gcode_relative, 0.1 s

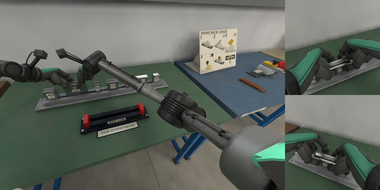R 670 110 93, 0 50 -87, 100 0 0, 13, tips 15 27 124, 16 66 125, 7 44 64, -10 41 57, -21 41 52. L 670 147 95, 0 -50 -87, -100 0 0, 24, tips 15 -27 124, 23 -66 126, 6 -66 125, -10 -40 59, -21 -40 53. Base. Camera 148 -28 445, 69 -27 -68, -33 -94 5

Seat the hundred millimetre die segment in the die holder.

T1 G91 G1 X-5.9 Y-4.1 Z18.0 A0.0 B0.0 C0.0 S0.3
T1 M100 (thumb) 0.2 2.3 -1.0
T1 M100 (index) 0.5 -2.0 -1.4
T1 M100 (little) -0.5 1.3 -1.1
T2 G91 G1 X-5.4 Y-3.4 Z18.3 A0.0 B0.0 C0.0 S9.5
T2 M100 (little) -0.1 -0.6 -1.0
